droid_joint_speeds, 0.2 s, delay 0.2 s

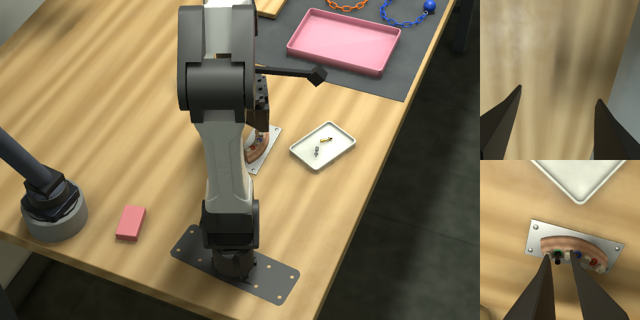R joints 28 -2 123 59 90 -96, 305 -219 49, 0 0 -100, -83 -56 0, 21. L joints 0 22 80 77 89 0, 393 295 111, 2 -2 -100, 1 100 -2, 75. Camera -511 -702 1029, 55 36 -75, 50 -86 -5

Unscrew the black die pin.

[-0.07, 0.33, -0.34, 0.02, 0.00, 1.93, 0.72, 0.00, 0.00, 0.00, 0.00, 0.00, 0.00, 0.00]
